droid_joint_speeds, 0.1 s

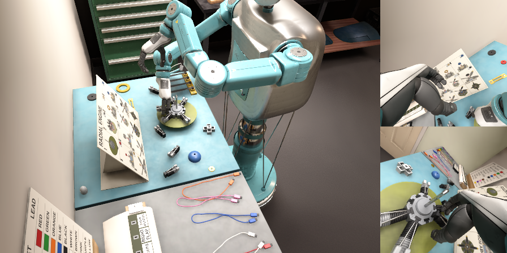R joints 47 25 -52 99 60 -69 -28, 458 -36 71, 8 0 -100, 19 98 2, 51, tips 14 13 124, 20 79 126, 4 80 125. L joints 94 6 -68 95 50 -114 85, 499 -4 323, 0 0 -100, -98 -22 0, 52, tips 15 -13 125, 21 -80 125, 4 -80 125. Torso joints 335. Base. Camera 627 931 962, -20 -66 -72, -96 27 2

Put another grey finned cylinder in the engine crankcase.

[0.01, 0.00, 0.01, 0.01, 0.01, -0.01, 0.00, 0.41, 0.000, 0.000, 0.000, 0.000, 0.000, 0.000, 0.000, 0.000, 0.000, 0.01, -0.02, -0.01, -0.02, 0.00, 0.00, 0.00, 0.46, 0.000, 0.000, 0.000, 0.000, 0.000, 0.000, 0.000, 0.000, 0.000, 0.000, 0.000, 0.000, 0.00]
